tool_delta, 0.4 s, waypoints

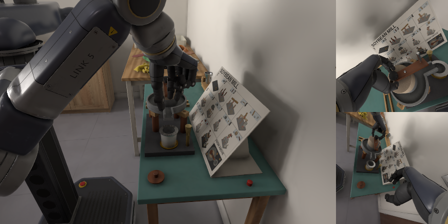R -1 200 395, 0 100 0, 49 0 87, 38, tips 15 20 125, 24 73 126, 6 73 125, -10 40 66, -21 39 59. L -9 303 798, 0 100 -1, -99 0 -11, 36, tips 15 -21 124, 24 -72 125, 6 -73 126, -10 -41 66, -22 -39 60. Base. Camera 1301, 0 51 86, 100 1 0

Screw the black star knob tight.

R500499500500500500501t500499500r500500500l499500499 L502500500500499406501t500500500i500500500m499500500r500500500l500500500 B500500500
